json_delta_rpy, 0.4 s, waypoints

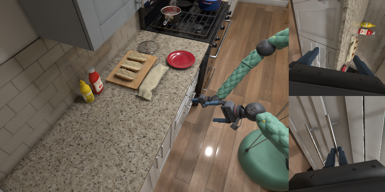R 787 16 42, 88 3 -47, 47 2 88, 12. L 594 421 512, 85 0 -53, 53 -8 84, 110. Base. Camera 567 1069 1366, 37 -53 -76, -87 -49 -8

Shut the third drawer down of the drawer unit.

{"right": {"position": {"x": -3.4, "y": -0.1, "z": -0.1}, "rotation": {"roll": -0.1, "pitch": -0.4, "yaw": 0.2}, "grip": 0.07}, "left": {"position": {"x": -0.6, "y": -0.1, "z": 0.3}, "rotation": {"roll": 0.0, "pitch": 0.0, "yaw": -0.7}}, "base": {"forward": -0.5, "left": -0.9, "turn_left": 0.0}}
